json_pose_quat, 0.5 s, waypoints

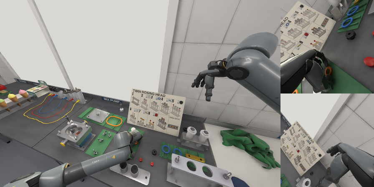R 530 -276 423, 0 0 -100, 100 0 0, 96, tips 17 -13 122, 29 106 123, 6 107 125, -18 107 121. L 504 52 11, 16 13 -98, -74 67 -3, 14, tips 17 -24 108, 26 -64 109, 6 -44 75, -13 -40 66. Base. Camera 139 3 660, 83 3 -55, 4 -100 0
{"right": {"position": [0.530, -0.276, 0.423], "rotation": [0.000, -0.707, -0.707, 0.000], "gripper": 0.096, "thumb": [0.017, -0.013, 0.122], "index": [0.029, 0.106, 0.123], "middle": [0.006, 0.107, 0.125], "ring": [-0.018, 0.107, 0.121]}, "left": {"position": [0.504, 0.052, 0.011], "rotation": [0.099, -0.402, 0.910, 0.029], "gripper": 0.014, "thumb": [0.017, -0.024, 0.108], "index": [0.026, -0.064, 0.109], "middle": [0.006, -0.044, 0.075], "ring": [-0.013, -0.040, 0.066]}, "base": [0.000, 0.000, 0.000]}

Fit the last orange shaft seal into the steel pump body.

{"right": {"position": [0.531, -0.276, 0.423]}, "left": {"position": [0.493, 0.068, 0.049], "gripper": 0.000, "thumb": [0.018, -0.028, 0.107], "index": [0.026, -0.059, 0.107], "middle": [0.006, -0.044, 0.069], "ring": [-0.013, -0.040, 0.061]}}
